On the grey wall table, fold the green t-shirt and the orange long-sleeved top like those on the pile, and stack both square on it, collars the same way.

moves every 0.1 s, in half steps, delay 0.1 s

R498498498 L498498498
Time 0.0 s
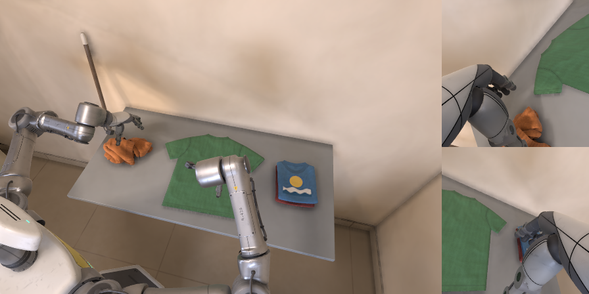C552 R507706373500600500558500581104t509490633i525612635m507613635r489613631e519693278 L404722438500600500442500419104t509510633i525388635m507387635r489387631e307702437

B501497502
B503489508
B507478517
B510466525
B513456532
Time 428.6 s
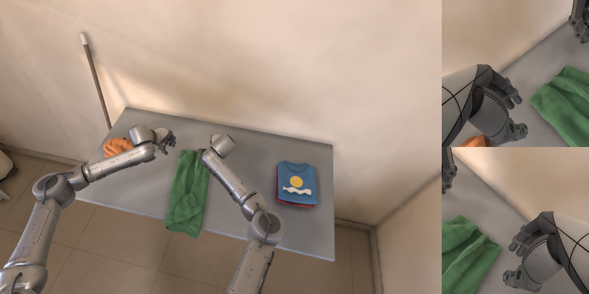C552 R495749434491600503496497600034t514526634i525576635m507576635r489576631e535702324 L442749441509600500463503407034t515474634i525424636m506424635r489423631e360706360

hold
hold
hold
R500498496
R502498496 L502498496
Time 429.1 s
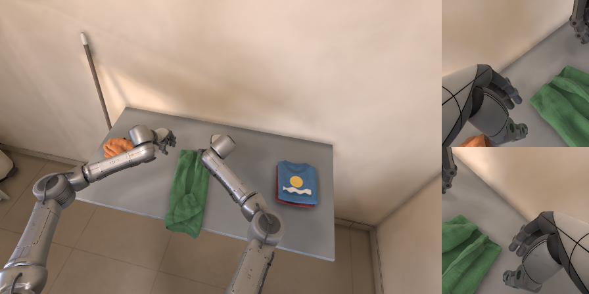C552 R495749434491600503496497600034t514526634i525576635m507576635r489576631e535703324 L442749441509600500464503407034t515474634i525424636m506424635r489423631e360706360

L502498496
hold
hold
R487512515500498500500 L519512513i500501500m500501500r500501500
R476526537498496500500t500501500i500499500m500499500r500499500 L538526528498502500500t500499500i500502500
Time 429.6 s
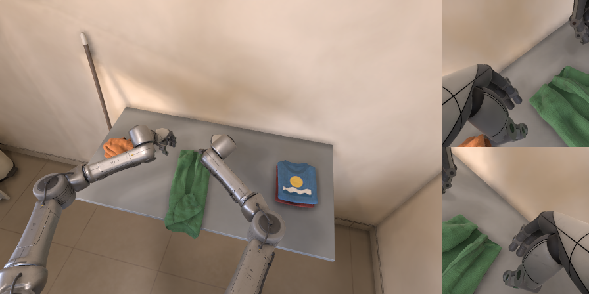C552 R494750435491600503495497600034t514526634i525576635m507576635r489576631e534703325 L444750442509600500464503407034t514474634i525424636m506424635r489424631e362707360

R469536548496494500500t500504500i500497500 L548536535496502500500t500496500i499503500
R469534548498494502500t500501500i500499500 L546536537t500499500i500502500m500501500r500501500
R470530540498496502500t500503500i500498500m500499500r500499500 L540530530498500500500t500498500i500502500r500501500
R474520529500498500500t500499500i500501500 L535524524498500500500t500501500i500499500m500501500
R483508511502498498500i500500499 L529518520i500499500
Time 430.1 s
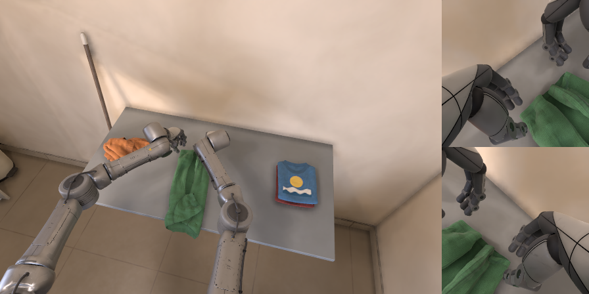C552 R488758447489599499491500600030t515528634i525573635m506574635r489575631e512703333 L454759451509600496463499407030t515472634i525427635m506426635r489425631e379708361

Rt500499500i500501500 L516510509i500499500
L506500498502500500500
hold
Ri500499500 L500498496
R499498488
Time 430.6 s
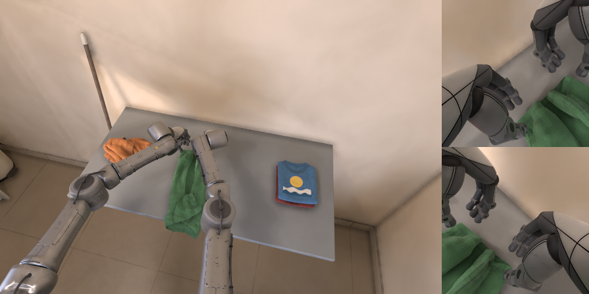C552 R486759449490600500490499600031t515527634i525574635m506574635r489575631e499701335 L457761453509599496463500407031t515473634i525426636m506426635r489425631e389708360

hold
hold
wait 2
L498498494
L498496492
L498496492
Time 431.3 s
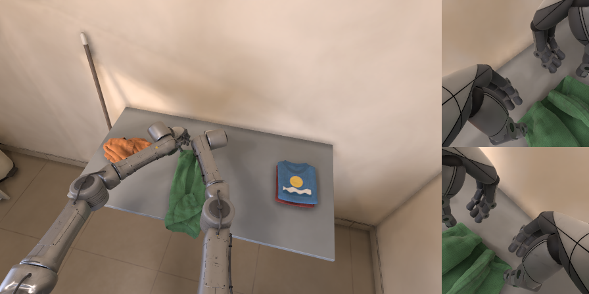C552 R486759449490600500490499600030t515527634i525574635m506574635r489575631e498701335 L457761454509600496463500407031t515473634i525426636m506426635r489425631e389708360

hold
hold
hold
R501498488 L500500494
R499502488 L500504494
R499502486 L500506494
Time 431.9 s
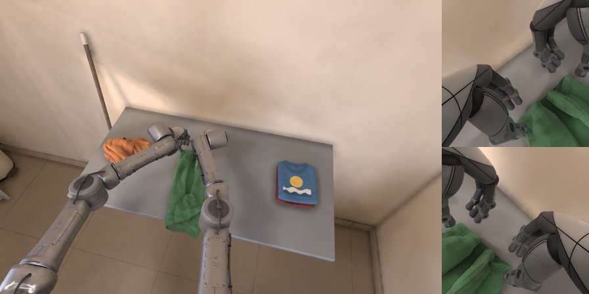C552 R486760449490600500490499600030t515527634i525574635m506574635r489575631e497701335 L457761453509600496463500407031t515473634i525426636m506426635r489425631e388708360

R499502486 L498506496
R501502486 L500506496
R501504486 L500504494
R499504486 L500502494
R499504486
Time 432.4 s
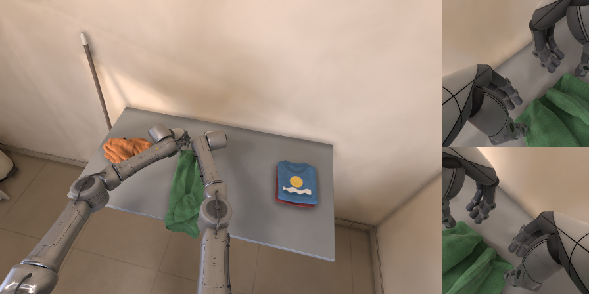C552 R486762449490600500490500600030t515527634i525574635m506574635r489575631e496702335 L457763453509600496463500407031t515473634i525426636m506426635r489425631e389709360

R499504486 L500500494
L500500494
hold
hold
hold
R501496486e524508495 L500498494
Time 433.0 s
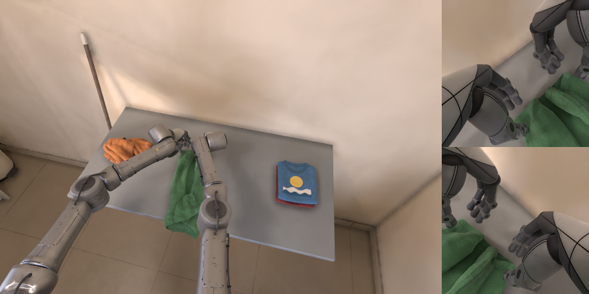C552 R486763449490600500490499600030t515527634i525574635m506574635r489575631e496703335 L457764453509599496463500407031t515473634i525426636m506426635r489425631e389710360

R503496482e549518491 L503498490 B502501500
R511496477e557518489 L509498484 B504503501
R513496475 L511496483500502500500 B506505502
R513498475 L511500481 B507506502
R514498473500502500500 L511498477 B508506502
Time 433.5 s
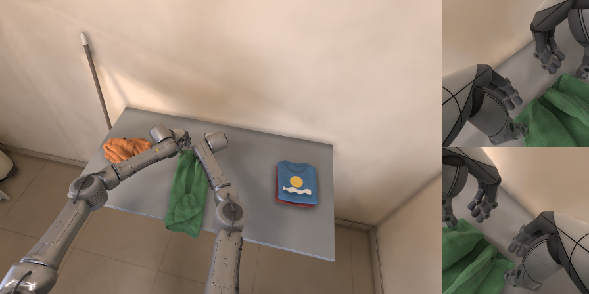C552 R486762448491600500490499600030t515527634i525574635m506574635r489575631e510707335 L458764453509600496462500407031t515473634i525426636m506426635r489425631e386710362

R516496473 L515498475 B508507503
R518498471 L517496475 B508507503
R516496473 L515496475500502500500 B508507502
R513498475 L513496477 B508506502
R513498479 L513498481 B507505502
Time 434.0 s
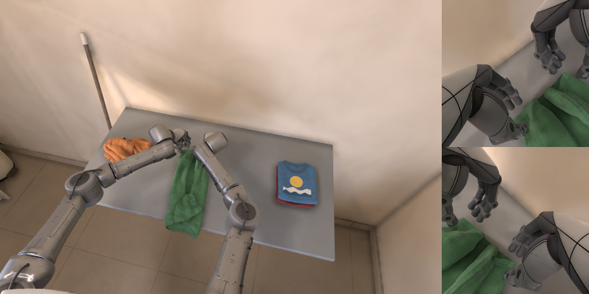C552 R486762447491600500490499600030t515527634i525574635m506574635r489575631e519709336 L457763453509600496462500407031t515473634i525426636m506426635r489425631e381712366

R509498482 L511500485 B505504502
R509498486500502500500 L507498488 B503503501
hold
L498496494
hold
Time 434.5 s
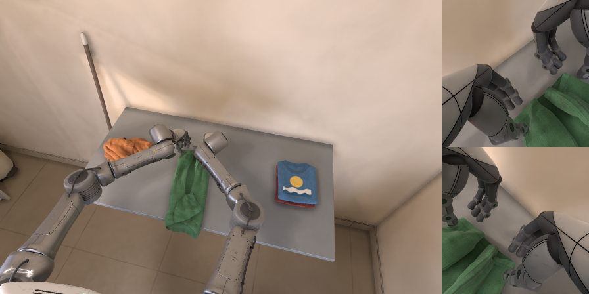C552 R486762447491600500491499600030t515527634i525574635m506574635r489575631e522710337 L458764453509600496463500407031t515473634i525426636m506426635r489425631e379712368

hold
R498498496
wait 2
R496512500 L498510498
R492528506 L498524498
R490538507498498502500 L498532500
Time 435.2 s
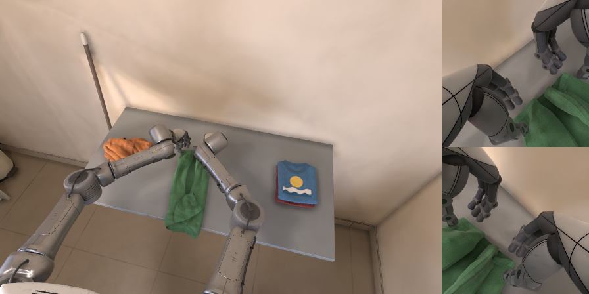C552 R486763447490600500491499600030t515527634i525574635m506574635r489575631e522710337 L457764453509600496463500407031t515473634i525426636m506426635r489425631e379713368

R492534508 L498528500500500498500
R494520502 L500516498
hold
hold
hold
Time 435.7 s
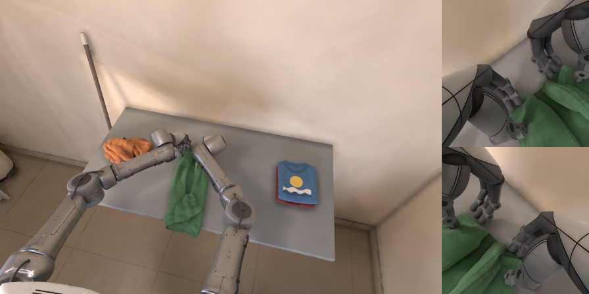C552 R484770449490599499490500599030t515527634i525574635m506574635r489575631e516713339 L458770453510599496463500407031t515473634i525426636m506426635r489425631e381716367

hold
hold
R496496496
L498498498
hold
hold
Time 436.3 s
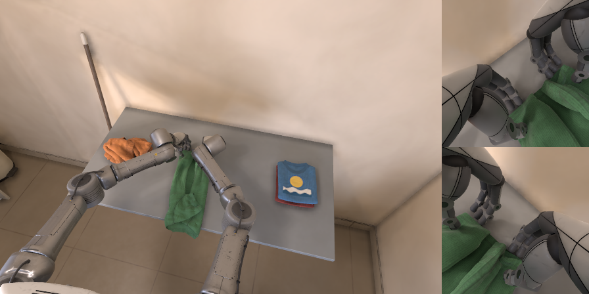C552 R484770449490599499490500599030t515527634i525574635m506574635r489575631e516713339 L457770453510599496463500407031t515473634i525426636m506426635r489425631e381716367

hold
R498500496
R498502496 L500502496
R498504494 L500504496
R500506494 L498506496
R500506496 L498504496
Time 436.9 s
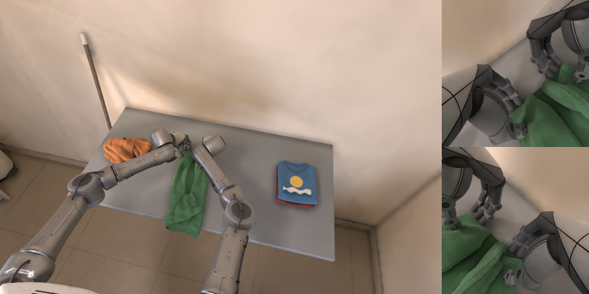C552 R484771449490599499490500599030t515527634i525574635m506574635r489575631e515714338 L457772453510599496463500407031t515473634i525426636m506426635r489425631e381717367

R498504496 L500504496
R498504496
hold
L500500496
L500502498
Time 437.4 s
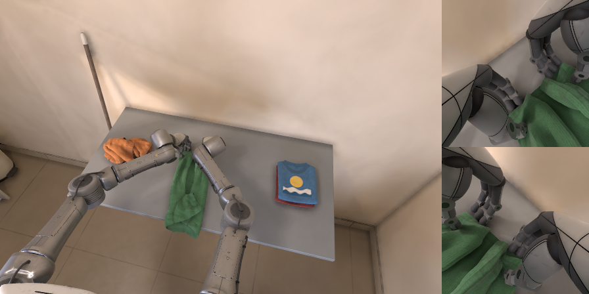C552 R484772449490599499490500599030t515527634i525574635m506574635r489575631e515714339 L458772453510599496463500407031t515473634i525426636m506426635r489425631e381717367

R498504496 L498502498
Lt500499500
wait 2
R498506494r500497500 L500504496i500501500r500503500
Rt501508498i500496499m500498499r500494500 L498504496t500492499i499505499m500502500r500506500
R500506492t502519495i499489497m500495498 L498504494t502481495i499511497m500505498
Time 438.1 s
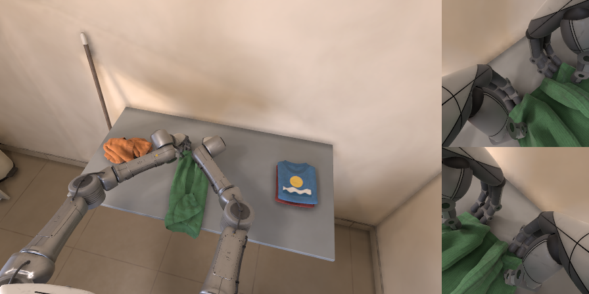C552 R484772449490599499490500599028t515529634i525573635m506574635r489572631e515714339 L458772453510599496463500407028t515471634i525427635m506426635r489428631e382717367

R500506492t503530490i498483495m500491497 L498506494t503470490i498517495m500509497r500504500
R500504492t503530488i498484494m500491497 L498506494t503470487i498517494m500510497r500503500
R500502492t501521491i499488496m500492498r500497500 L496502492t501481491i499512496m500508498r500503500
R500502492t501518492i499487496m500493499r500496500 Lt501483492i499513496m500505499r500504500
R498502492t501517492r500496500 L496504492500500500500t500484493i499512496m500503500r500504500
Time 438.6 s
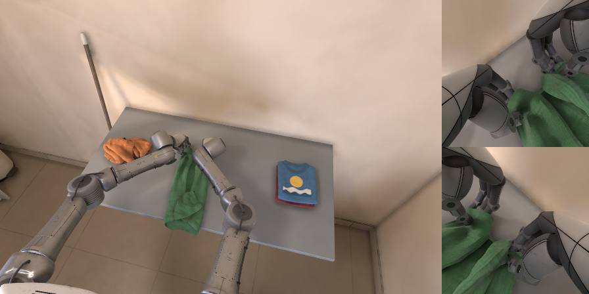C552 R484773448490599499490500599001t518548629i524564633m507566633r489567631e517715338 L457773452510599496463500407000t519452629i524437633m506438632r489433631e380718366

R499504490t501518491i498485495m499492498r500496500 L496504492t501483492i498514495m500504500r500504500
Rt501517492r500496500 Lt501485494i498514496r500504500
R500504492t501519492i498485495m499492498 L496506494t501484493r500504500
R500506492t501519492 L496506494t501485494
R501506490t502521490i498483494m500491497r500499500 L496508492t501482492i499516494m499504499r500503500
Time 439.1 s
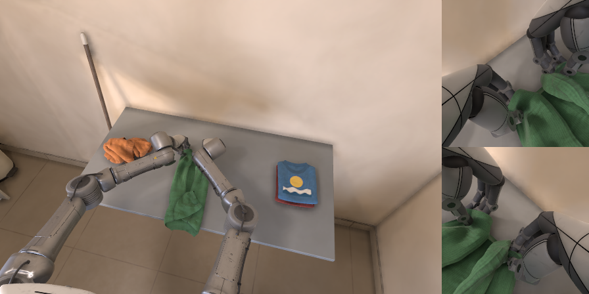C552 R484773447490599500490499599001t518547630i524564634m506565634r489562631e518715337 L457773451510599497462501407000t518452630i524437635m507440633r489439631e379719366

R501506490t502522489i498482493m500490497r500498500 L496508492t501483492
R501508490t502523489i498481493 L496508492t502478489i498519492m500506498r500502500
Rt502523488m500490496r500498500 L496508492t502478489i496519493
R503508490t502524488i497481492m500489496 L496508492t502477489
Rt502524488i496481492r500498500 L496508492t502477488i496520492m499506498r500501500
